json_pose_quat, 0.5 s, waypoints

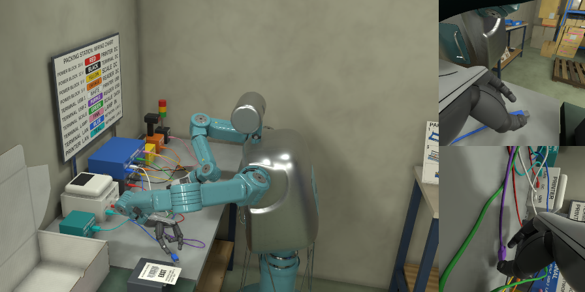R 487 -10 18, 48 -60 -64, 79 62 1, 16, tips 15 24 124, 15 69 125, 7 43 74. L 361 418 42, -48 52 -71, 74 68 0, 17, tips 15 -24 125, 15 -69 125, 7 -43 74. Base. Camera -2 1637 974, 16 -90 -40, -98 -19 4
{"right": {"position": [0.487, -0.010, 0.018], "rotation": [0.382, 0.397, 0.815, -0.182], "gripper": 0.016, "thumb": [0.015, 0.024, 0.124], "index": [0.015, 0.069, 0.125], "middle": [0.007, 0.043, 0.074]}, "left": {"position": [0.361, 0.418, 0.042], "rotation": [0.351, -0.371, -0.845, -0.155], "gripper": 0.017, "thumb": [0.015, -0.024, 0.125], "index": [0.015, -0.069, 0.125], "middle": [0.007, -0.043, 0.074]}, "base": [0.000, 0.000, 0.000]}

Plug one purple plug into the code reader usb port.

{"right": {"position": [0.486, -0.010, 0.011], "rotation": [0.381, 0.397, 0.815, -0.182]}}
